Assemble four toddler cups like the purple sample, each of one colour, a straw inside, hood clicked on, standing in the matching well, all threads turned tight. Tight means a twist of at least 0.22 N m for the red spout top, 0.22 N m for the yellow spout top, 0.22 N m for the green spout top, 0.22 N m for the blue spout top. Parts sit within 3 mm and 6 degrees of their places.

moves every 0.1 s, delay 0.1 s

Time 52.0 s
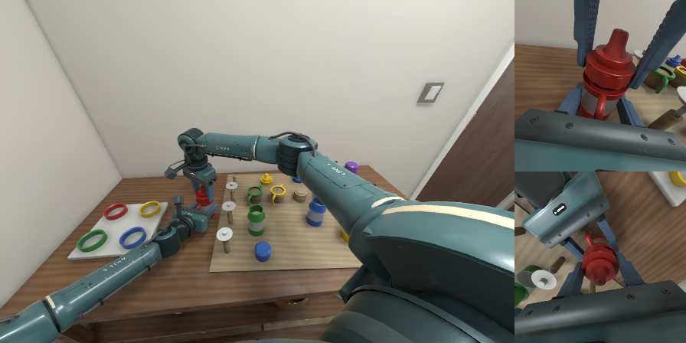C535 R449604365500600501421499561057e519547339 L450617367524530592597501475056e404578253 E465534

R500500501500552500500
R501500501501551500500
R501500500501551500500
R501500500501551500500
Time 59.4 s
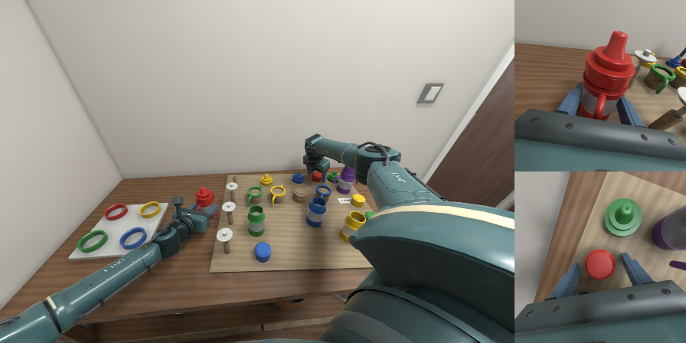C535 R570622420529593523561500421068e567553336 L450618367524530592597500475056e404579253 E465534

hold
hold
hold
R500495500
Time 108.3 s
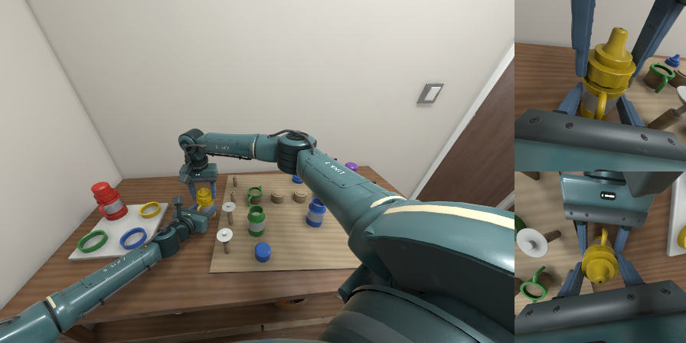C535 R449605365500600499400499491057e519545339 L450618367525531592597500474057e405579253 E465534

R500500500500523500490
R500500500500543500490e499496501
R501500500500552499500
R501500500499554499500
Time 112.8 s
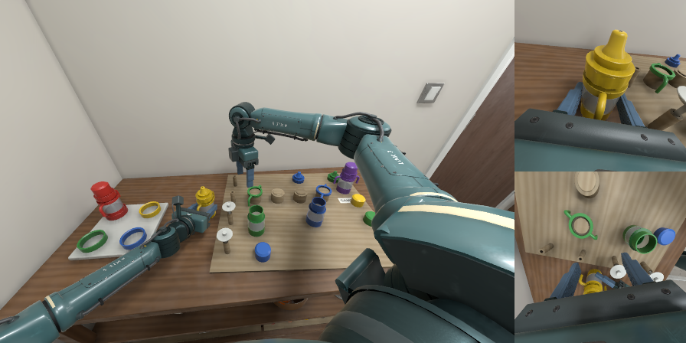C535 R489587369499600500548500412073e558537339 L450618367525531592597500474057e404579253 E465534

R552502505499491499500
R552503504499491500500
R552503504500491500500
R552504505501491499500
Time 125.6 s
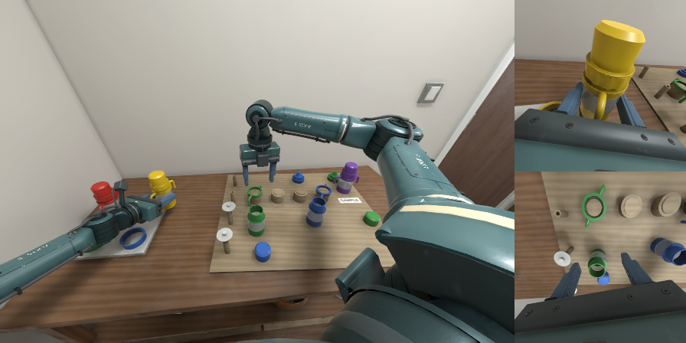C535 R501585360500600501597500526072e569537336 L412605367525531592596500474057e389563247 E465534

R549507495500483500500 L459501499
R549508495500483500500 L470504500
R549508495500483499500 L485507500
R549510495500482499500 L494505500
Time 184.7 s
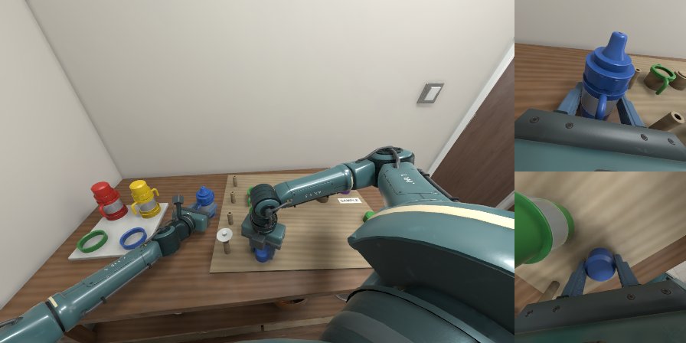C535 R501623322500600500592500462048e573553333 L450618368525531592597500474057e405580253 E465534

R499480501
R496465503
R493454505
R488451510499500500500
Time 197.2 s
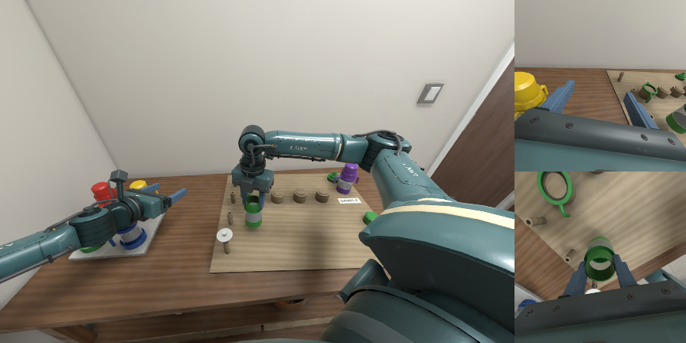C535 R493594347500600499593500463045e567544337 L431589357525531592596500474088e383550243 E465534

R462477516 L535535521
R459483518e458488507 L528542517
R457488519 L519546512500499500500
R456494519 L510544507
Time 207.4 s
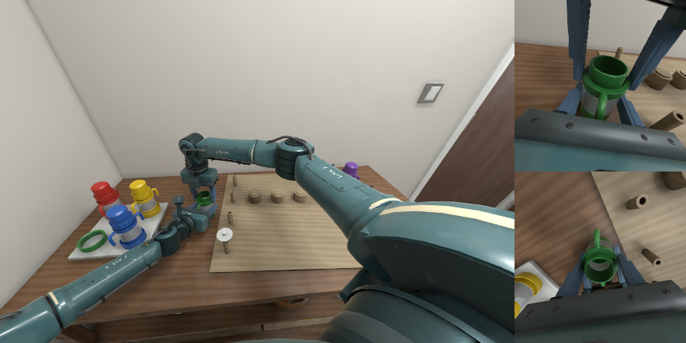C535 R449609366500600500598500480061e518549338 L450618368524531592597500475057e405577254 E465534

hold
hold
R500501500500500500516
R500500500
hold
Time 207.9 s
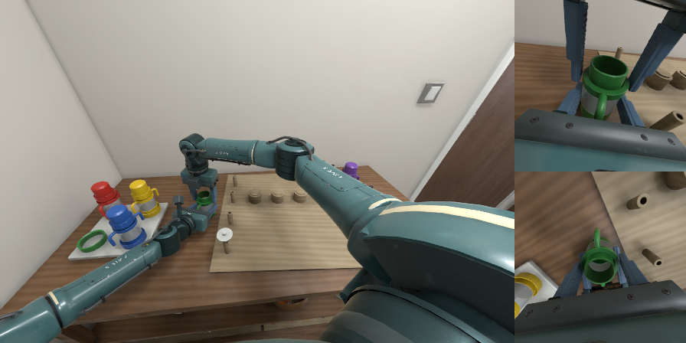C535 R449609366500600500598500480069e518549338 L450618368524531592597500475057e405577254 E465534

R500498500
R500491500
R500481500
R501466498500498500500
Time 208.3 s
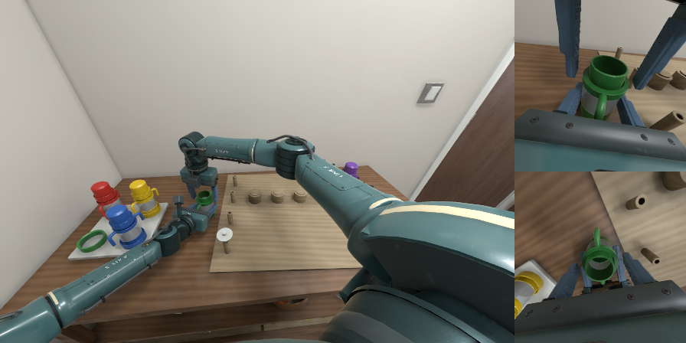C535 R449606366500600500598500480077e518549338 L450618368524531592597500475057e405577254 E465534

R503454494500497500500
R507450489500495500500
R511453483500492500500
R515462475500487499500
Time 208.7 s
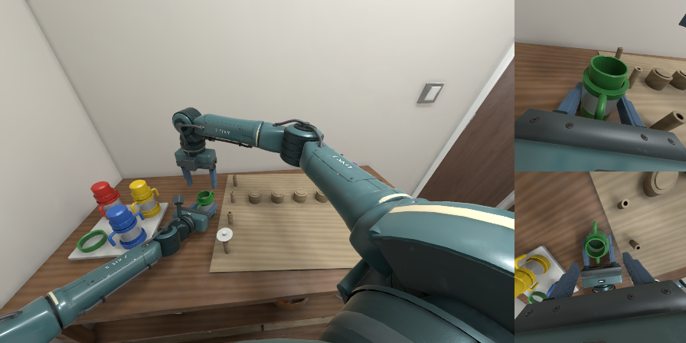C535 R451587362500600500599500486077e521541339 L450618368524531592597500475057e405577254 E465534

R519472469500484499500
R522485465499483500500
R522497464499482500500
R522506464499482500500
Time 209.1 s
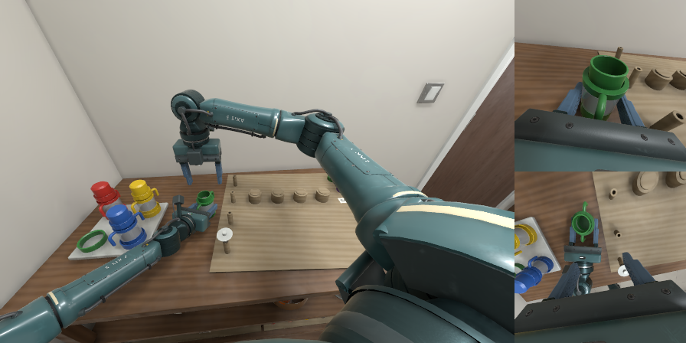C535 R459577349500600500600500509077e531536341 L450618368524531592597500475057e405577254 E465534

R522512464500482499500
R522519464500482499500
R521525466499483500500
R517533472499486500500
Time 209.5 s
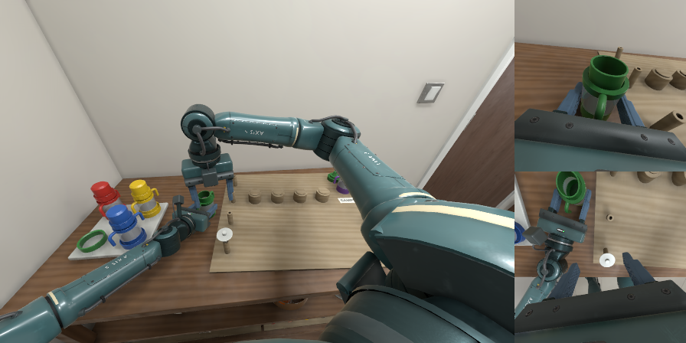C535 R469583333500600501593499536077e541539342 L450618368524531592597500475057e405577254 E465534

R512536480499490500500
R506530488499494500500e505511499
R502519496e501505499
R500509499
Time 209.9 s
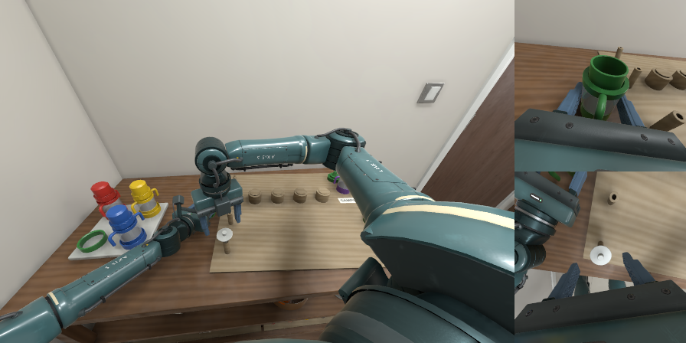C535 R473596325500600500588500548077e546545341 L450619368524531592597500475057e405578254 E465534

hold
hold
hold
R501506500500500500460
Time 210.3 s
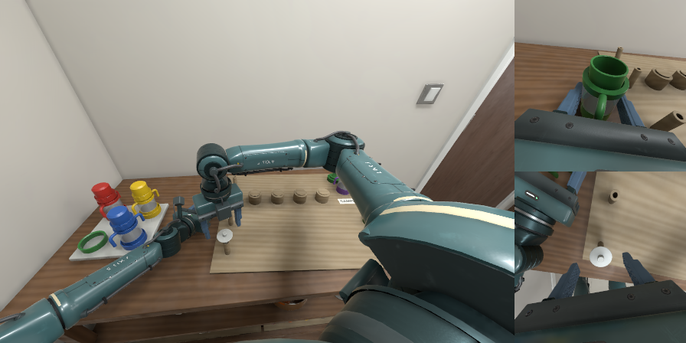C535 R473599325500600500588500548077e546547341 L450619368524531592597500475057e405578254 E465534

R501512500500500500460
R501514499500500499460
R501511499501500499461
R500506499
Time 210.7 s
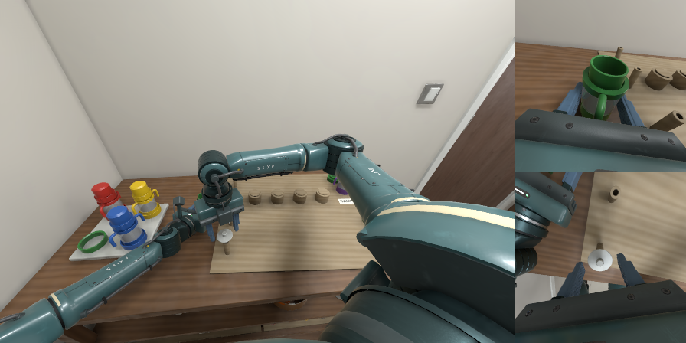C535 R474603325501600500588499548054e547549341 L450619368524531592597500475057e405578254 E465534

hold
hold
hold
R500500500500500500472
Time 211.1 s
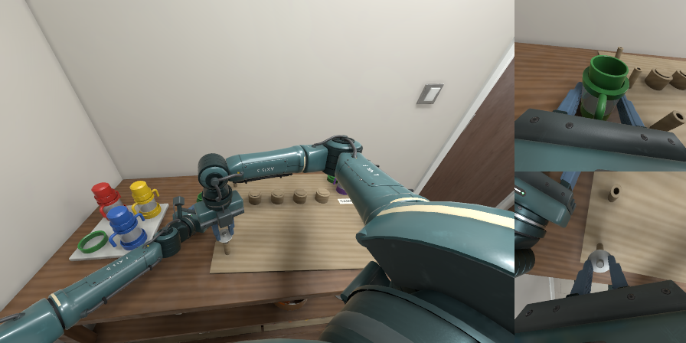C535 R474604325501600500588499548028e546549341 L450619368524531592597500475057e405578254 E465534

hold
hold
hold
R500499500
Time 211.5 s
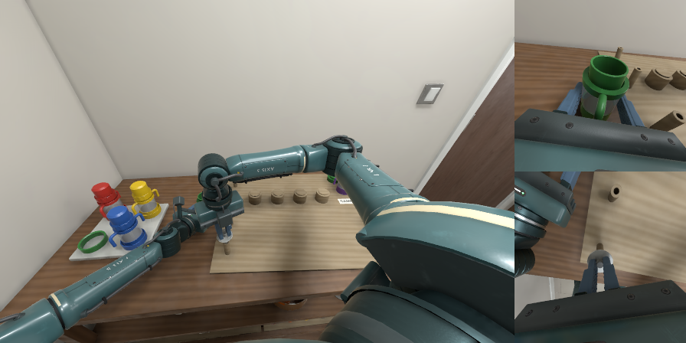C535 R474604325501600500588499548012e546549341 L450619368524531592597500475057e405578254 E465534

R500491500499500501500
R500481500
R500467500
R499457501
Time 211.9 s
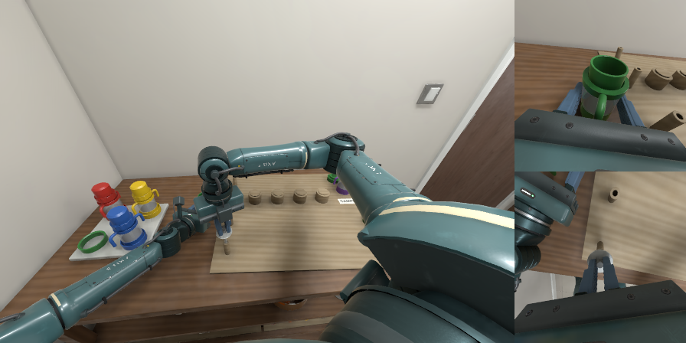C535 R474598325500600500588500548012e547548341 L450619368524531592597500475057e405578254 E465534

R495454507500499500500
R490458516500498500500
R484468527500497500500
R479478535500496500500
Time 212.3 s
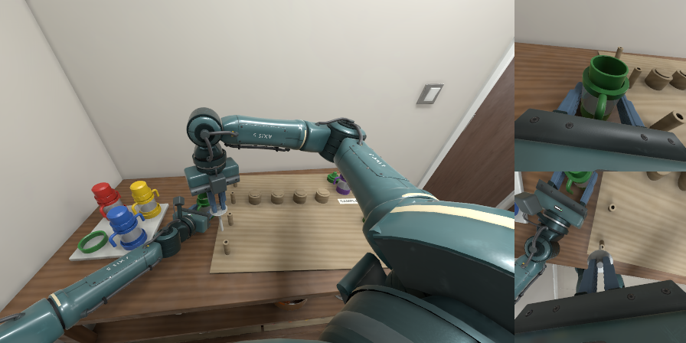C535 R471580330500600500587500549012e544540342 L450619368524531592597500475057e405578254 E465534

R476485540500495500500
R475489542500495501500
R475492542501495501500
R474497543501495500500
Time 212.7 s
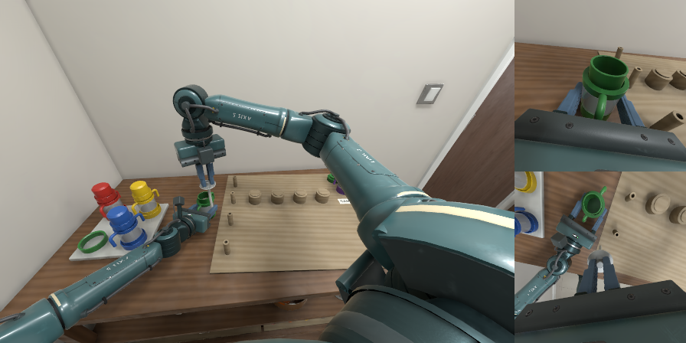C535 R460573347500600499583501556012e535536341 L450619368524531592597500475057e405578254 E465534

R475506541501495500500
R477516538501495500500
R485531527
R492543514501498501500
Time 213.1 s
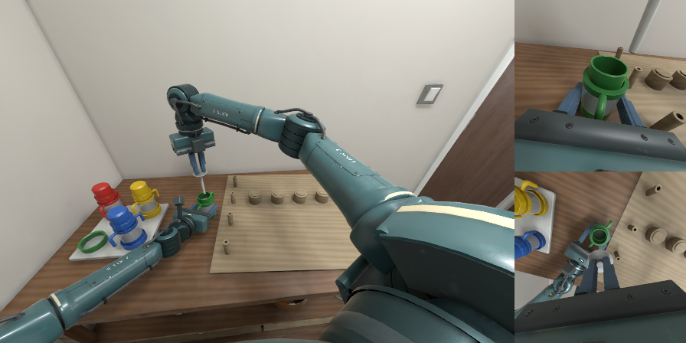C535 R450577364500600499579501561012e520535339 L450619368524531592597500475057e405578254 E465534

R497547505
R500543502501500500500
R500532500
R500520500
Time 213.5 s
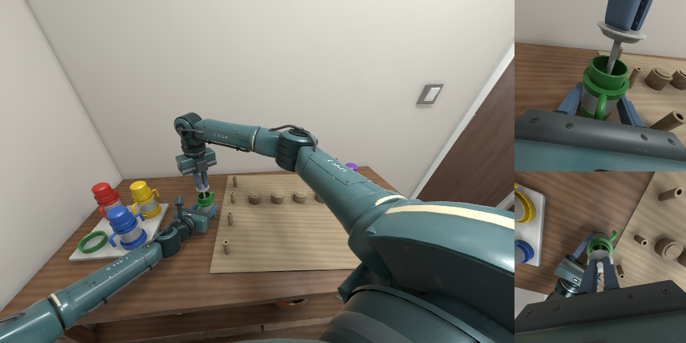C535 R449596366500600499578500562012e518544338 L450619368524531592597500475057e405578254 E465534

R500509500
hold
hold
R500504499
R500508498
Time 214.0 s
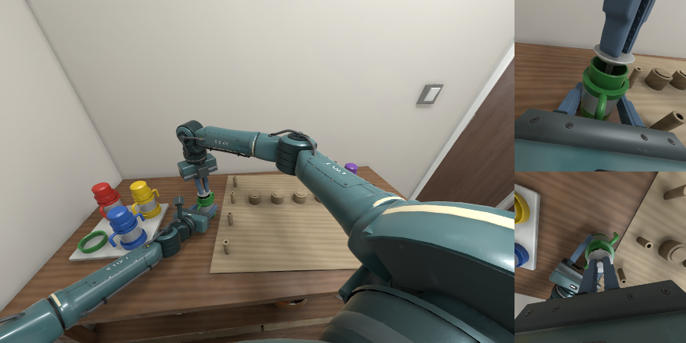C535 R449599366500600500578500562012e519546338 L450619368524531592597500475057e405578254 E465534

R500509498
R500507499
R500504500
hold
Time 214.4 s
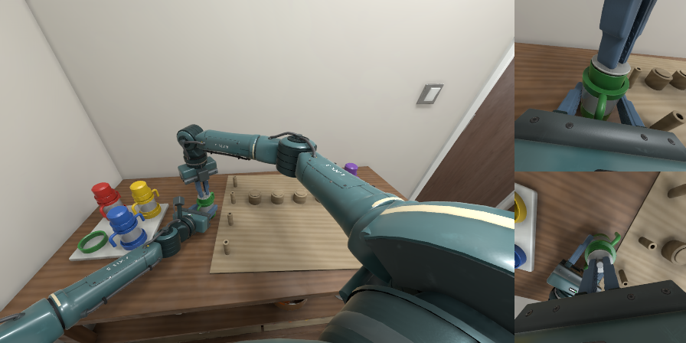C535 R449602366500600500578500562012e519548338 L450619368524531592597500474057e405578254 E465534

hold
R500501500500500500540
R500501500500500500540
R500500500500500500540
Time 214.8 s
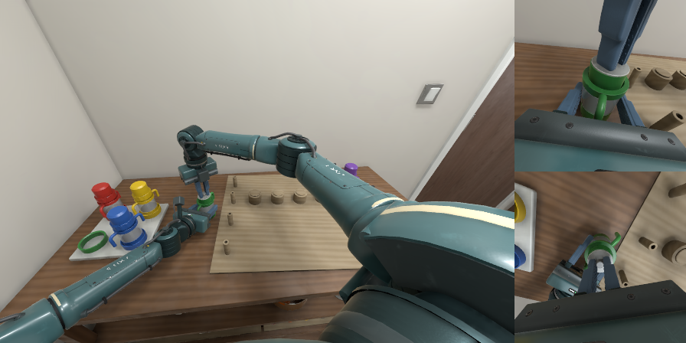C535 R449602366500600500578500562017e519548338 L450619368524531592597500475057e405578254 E465534

R501499500500500500540
R504492501500500500540
R509485503500500500533
R524481506
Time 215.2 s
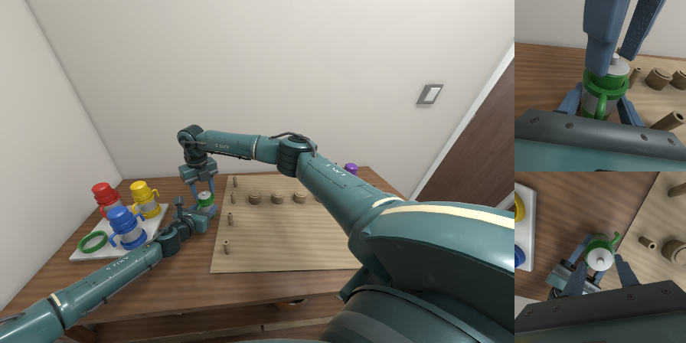C535 R450601366500600500578500562054e520547339 L450619368524531592597500475057e405578254 E465534

R540481508
R550486511
R552492511
R552495511
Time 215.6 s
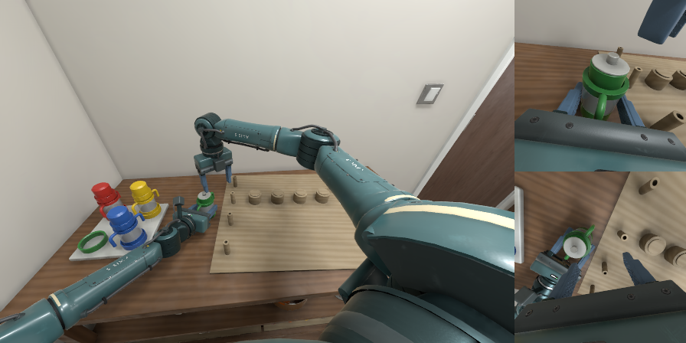C535 R465594369500600500578500562078e534544341 L450619368524531592597500475057e405578254 E465534

R552497511
R553498512
R553499512
R553500511
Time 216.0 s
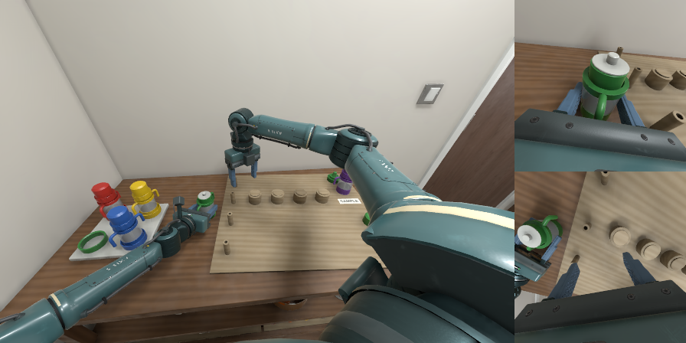C535 R488592374499600500578501562078e554544340 L450619368524531592597500475057e405578254 E465534

R553501511
R552501512
R552502512
R553502511
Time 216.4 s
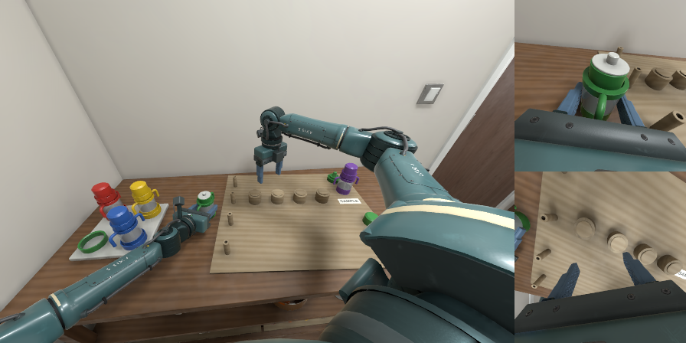C535 R511592379500600500578501562078e571544335 L450619368524531592597500475057e405578254 E465534

R553503511
R552503511
R552503511
R552504511
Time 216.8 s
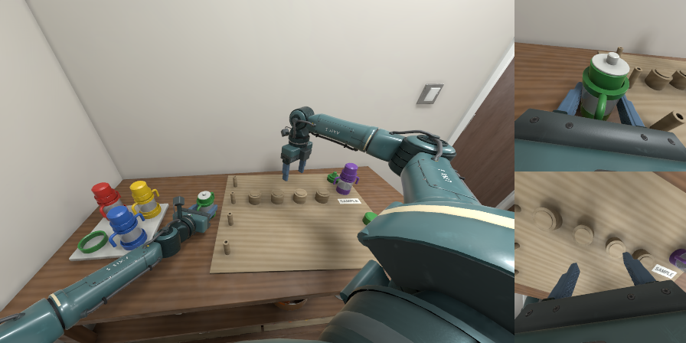C535 R534594383500600499578501562078e584544328 L450619368524531592597500475057e405578254 E465534

R552506511
R549507511
R543509510
R529510507
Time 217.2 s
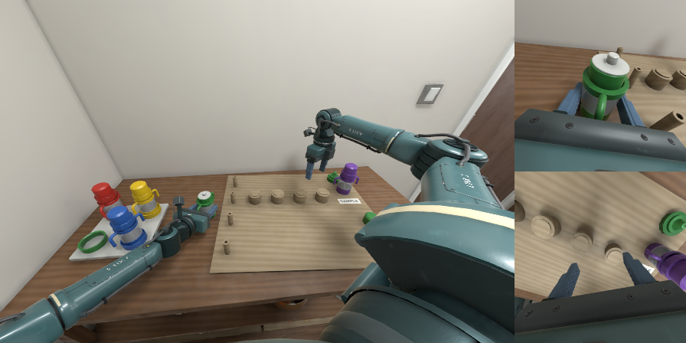C535 R556596388500600499578501562078e591543322 L450619368524531592597500475057e405578254 E465534

R517509503501500499500
R507505501
hold
hold
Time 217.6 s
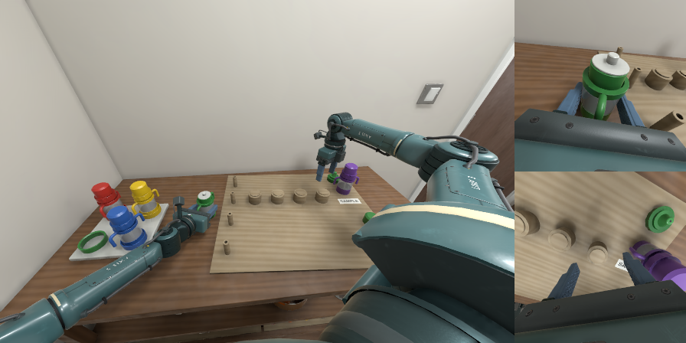C535 R565599390500600500578500562078e593544321 L450619368524531592597500475057e405578254 E465534

hold
B500499501
L500500501500501500500 B499497503
B497495505
L500500501500502500500 B496494507
